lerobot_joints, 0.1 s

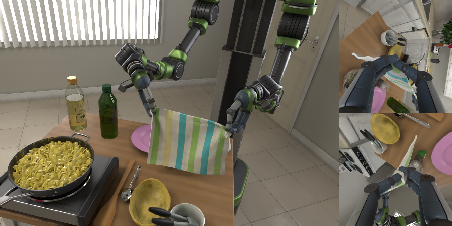R joints 8 46 74 -119 74 -35, 780 -140 272, 19 58 -79, -67 -52 -54, 0, tips 0 6 139, 12 15 147, -12 16 148. L joints -3 20 110 32 -43 143, 740 122 271, 77 -19 -61, 50 -42 76, 0, tips 0 5 143, 12 -3 143, -12 -10 147. Torso joints 624. Camera 1449 206 725, -79 -34 -52, -43 90 7
{"right_j1.pos": 7.9, "right_j2.pos": 46.1, "right_j3.pos": 74.2, "right_j4.pos": -118.5, "right_j5.pos": 74.3, "right_j6.pos": -34.9, "right_grip.pos": 0, "right_thumb_x.pos": 0.0, "right_thumb_y.pos": 6.3, "right_thumb_z.pos": 139.5, "right_index_x.pos": 11.5, "right_index_y.pos": 14.6, "right_index_z.pos": 147.3, "right_middle_x.pos": -11.5, "right_middle_y.pos": 16.4, "right_middle_z.pos": 147.7, "left_j1.pos": -3.3, "left_j2.pos": 19.8, "left_j3.pos": 109.9, "left_j4.pos": 31.7, "left_j5.pos": -43.2, "left_j6.pos": 143.1, "left_grip.pos": 0, "left_thumb_x.pos": 0.0, "left_thumb_y.pos": 5.3, "left_thumb_z.pos": 142.8, "left_index_x.pos": 11.5, "left_index_y.pos": -2.5, "left_index_z.pos": 143.3, "left_middle_x.pos": -11.5, "left_middle_y.pos": -9.7, "left_middle_z.pos": 146.8, "t1.pos": 624.3}

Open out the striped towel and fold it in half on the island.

{"right_j1.pos": 7.8, "right_j2.pos": 46.9, "right_j3.pos": 71.0, "right_j4.pos": -120.9, "right_j5.pos": 76.5, "right_j6.pos": -32.7, "right_grip.pos": 0, "right_thumb_x.pos": 0.0, "right_thumb_y.pos": 19.2, "right_thumb_z.pos": 130.3, "right_index_x.pos": 11.5, "right_index_y.pos": 0.5, "right_index_z.pos": 141.8, "right_middle_x.pos": -11.5, "right_middle_y.pos": 1.2, "right_middle_z.pos": 142.3, "left_j1.pos": -3.8, "left_j2.pos": 16.4, "left_j3.pos": 108.8, "left_j4.pos": 36.1, "left_j5.pos": -36.7, "left_j6.pos": 136.6, "left_grip.pos": 0, "left_thumb_x.pos": 0.0, "left_thumb_y.pos": -2.0, "left_thumb_z.pos": 139.3, "left_index_x.pos": 11.5, "left_index_y.pos": -0.5, "left_index_z.pos": 142.3, "left_middle_x.pos": -11.5, "left_middle_y.pos": 1.0, "left_middle_z.pos": 141.9, "t1.pos": 624.3}
